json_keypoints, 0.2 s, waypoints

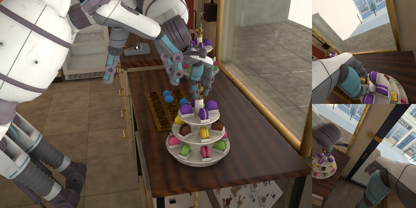R 503 -548 1303, -1 0 -100, 100 1 -1, 119, tips 21 -14 152, 30 130 154, 6 130 155. L 680 -243 1106, -1 1 -100, -65 -76 0, 17, tips 22 -38 153, 34 -76 154, 9 -76 154. Base. Camera 532 -1166 1563, 0 88 -47, 100 -2 -4
{"right": {"points": [503.7, -548.0, 1422.5, 433.5, -548.3, 1302.9, 572.5, -547.0, 1302.1], "thumb": [21.3, -13.6, 151.9], "index": [29.9, 129.6, 153.6], "middle": [5.8, 130.3, 154.5]}, "left": {"points": [680.8, -244.1, 1226.2, 667.9, -257.0, 1106.1, 692.4, -228.7, 1106.3], "thumb": [22.5, -38.1, 152.7], "index": [33.9, -75.8, 154.1], "middle": [8.7, -76.1, 154.1]}, "base": [0.0, 0.0, 0.000]}

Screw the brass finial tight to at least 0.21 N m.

{"right": {"points": [503.3, -546.7, 1422.2, 433.8, -546.8, 1302.2, 572.8, -546.7, 1302.2], "thumb": [21.2, -13.5, 151.9], "index": [30.0, 129.5, 153.6], "middle": [5.7, 130.2, 154.5]}, "left": {"points": [681.9, -242.6, 1225.6, 670.3, -246.4, 1105.7, 691.7, -238.4, 1105.5], "thumb": [21.6, -49.2, 149.6], "index": [33.3, -71.7, 153.0], "middle": [8.7, -70.8, 152.3]}, "base": [0.0, -0.5, 0.000]}
